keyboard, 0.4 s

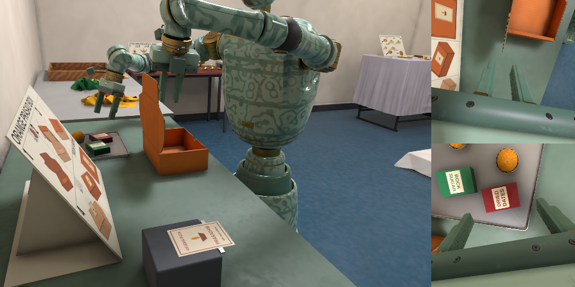R -395 324 1182, -25 94 -23, -70 -1 72, 101. L -110 176 824, -15 97 18, 93 8 37, 24. Base. Camera 428, 2 34 94, 100 -4 0

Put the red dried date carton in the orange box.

R> a3 f51 s12
